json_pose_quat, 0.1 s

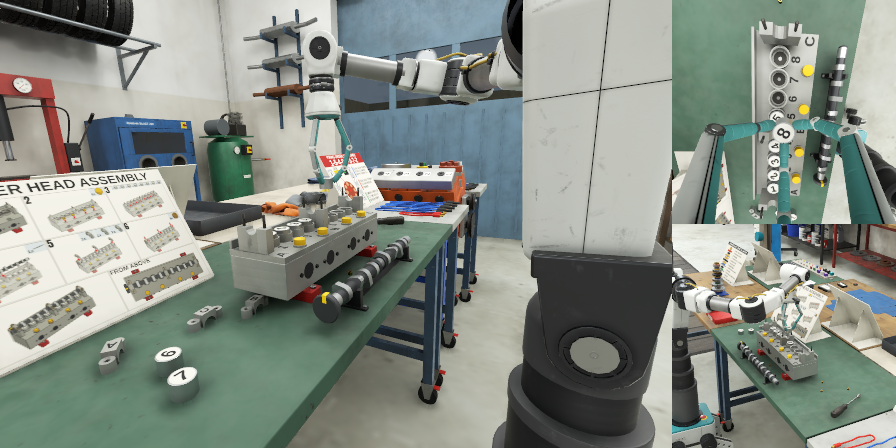R 514 -312 1006, 0 0 -100, -92 40 0, 29, tips 0 -21 198, 18 11 198, -19 11 199. Base. Camera 49 368 1083, 53 -82 -23, -84 -54 -4
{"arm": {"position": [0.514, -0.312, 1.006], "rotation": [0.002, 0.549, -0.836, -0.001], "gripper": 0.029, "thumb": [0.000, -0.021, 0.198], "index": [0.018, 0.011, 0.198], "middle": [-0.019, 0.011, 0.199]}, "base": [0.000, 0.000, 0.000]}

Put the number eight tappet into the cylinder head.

{"arm": {"position": [0.529, -0.390, 0.991], "rotation": [0.003, 0.531, -0.847, 0.004], "gripper": 0.014, "thumb": [0.000, -0.007, 0.194], "index": [-0.001, 0.000, 0.192], "middle": [0.001, -0.001, 0.192]}}
